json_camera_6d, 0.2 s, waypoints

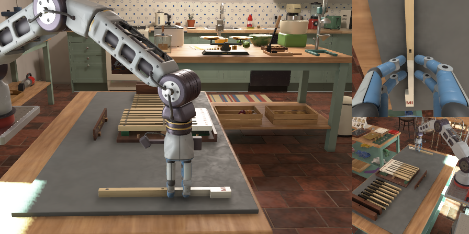R 5 174 872, -1 95 31, -4 -31 95, 17, tips 18 -16 146, 18 17 147, -18 16 146, -18 -16 146. Base. Camera 1286, 1 -95 -31
{"arm": {"position": [0.005, 0.174, 0.872], "rotation": [-0.999, 0.001, -0.042, -0.040, -0.314, 0.949], "gripper": 0.017, "thumb": [0.018, -0.016, 0.146], "index": [0.018, 0.017, 0.147], "middle": [-0.018, 0.016, 0.146], "ring": [-0.018, -0.016, 0.146]}, "base": [0.000, 0.000, 0.000]}

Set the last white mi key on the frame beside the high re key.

{"arm": {"position": [0.006, 0.174, 0.872], "rotation": [-0.999, 0.002, -0.046, -0.044, -0.314, 0.948], "gripper": 0.012, "thumb": [0.018, -0.013, 0.146], "index": [0.018, 0.013, 0.147], "middle": [-0.018, 0.014, 0.146], "ring": [-0.018, -0.014, 0.146]}, "base": [0.000, 0.000, 0.000]}
